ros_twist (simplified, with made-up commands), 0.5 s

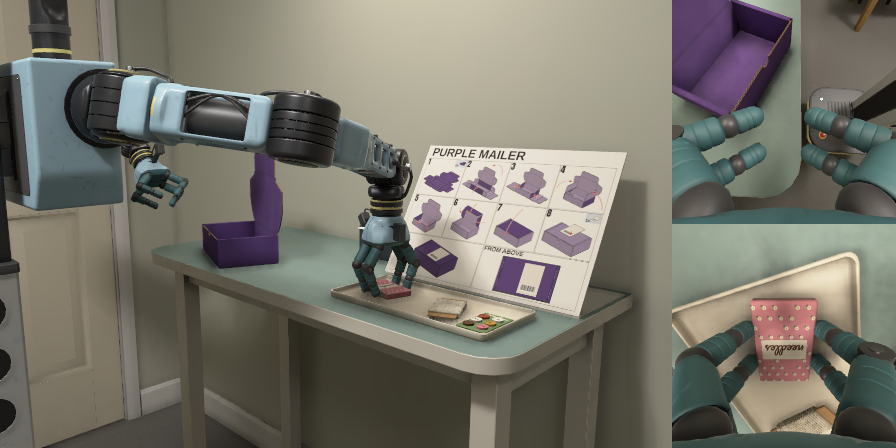R 498 -362 818, 0 0 -100, 97 -24 0, 50, tips 19 -33 131, 19 34 131, -19 33 131, -19 -33 131. L 372 240 921, 5 -74 -67, -100 -6 0, 30, tips 19 23 109, 19 -23 109, -19 -23 109, -19 23 109. Base. Camera -304 -1105 1126, 66 73 -17, 74 -67 0

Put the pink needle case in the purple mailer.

right_twist: {linear: {x: 0.001, y: -0.001, z: 0.044}, angular: {x: 0.00, y: 0.00, z: 0.00}}
right_gripper: {position: 0.034}
right_thumb: {thumb_x: 0.000, thumb_y: 0.003, thumb_z: -0.001}
right_index: {index_x: 0.000, index_y: -0.005, index_z: -0.002}
right_middle: {middle_x: 0.000, middle_y: -0.004, middle_z: -0.001}
right_ring: {ring_x: 0.000, ring_y: 0.005, ring_z: -0.001}
left_twist: {linear: {x: 0.000, y: 0.000, z: 0.000}, angular: {x: 0.00, y: 0.00, z: 0.00}}
left_gripper: {position: 0.030}
left_thumb: {thumb_x: 0.000, thumb_y: 0.000, thumb_z: 0.000}
left_index: {index_x: 0.000, index_y: 0.000, index_z: 0.000}
left_middle: {middle_x: 0.000, middle_y: 0.000, middle_z: 0.000}
left_ring: {ring_x: 0.000, ring_y: 0.000, ring_z: 0.000}
cmd_vel: {linear: {x: 0.000, y: 0.000}, angular: {z: 0.000}}
